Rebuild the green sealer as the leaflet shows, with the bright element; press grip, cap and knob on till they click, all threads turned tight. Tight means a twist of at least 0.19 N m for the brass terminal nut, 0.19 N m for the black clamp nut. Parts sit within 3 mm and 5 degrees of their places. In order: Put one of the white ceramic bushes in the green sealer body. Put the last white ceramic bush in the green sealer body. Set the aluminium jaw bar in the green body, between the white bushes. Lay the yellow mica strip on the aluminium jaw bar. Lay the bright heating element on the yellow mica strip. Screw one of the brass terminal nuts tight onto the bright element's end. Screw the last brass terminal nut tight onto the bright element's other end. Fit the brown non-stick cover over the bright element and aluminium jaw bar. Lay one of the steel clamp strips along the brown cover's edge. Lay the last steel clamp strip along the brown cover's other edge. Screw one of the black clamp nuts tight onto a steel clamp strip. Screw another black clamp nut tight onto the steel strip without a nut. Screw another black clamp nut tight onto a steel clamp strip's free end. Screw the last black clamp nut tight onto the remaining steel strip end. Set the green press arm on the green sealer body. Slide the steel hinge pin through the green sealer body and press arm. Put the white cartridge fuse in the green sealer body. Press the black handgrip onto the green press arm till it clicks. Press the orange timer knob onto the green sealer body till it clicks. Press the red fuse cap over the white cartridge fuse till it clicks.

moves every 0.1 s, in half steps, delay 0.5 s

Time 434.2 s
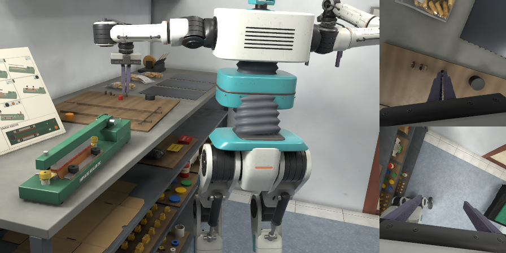C518 R656560694500600500600500499128e698519638 L434600678500600500597500523005e428530603

L509442482
L517436462
L523444444
L528460437
L525480444
L518496460
L510504480500498498500
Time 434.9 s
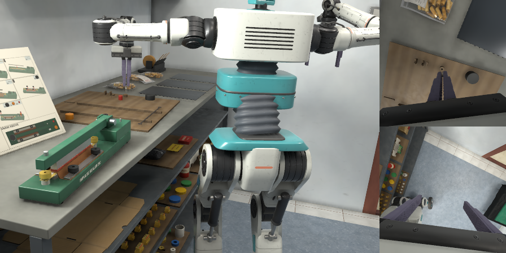C518 R656560694500600500600500499128e698519638 L435590675499600500597501523005e428528601

L503502493
hold
L500500500
B500500501
B500500506
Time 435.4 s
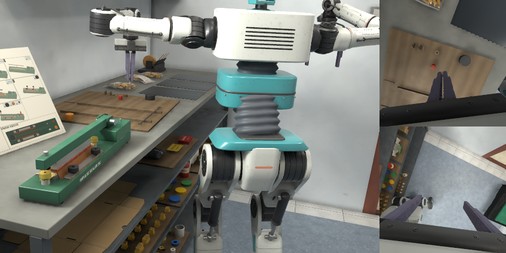C518 R656560694500600500600500499128e698519638 L441583662499600500597501523005e428519588

B500500516
B500500528
R498500500 L498500498 B500500539
B500500549
R498500500 B500500558
B500500565
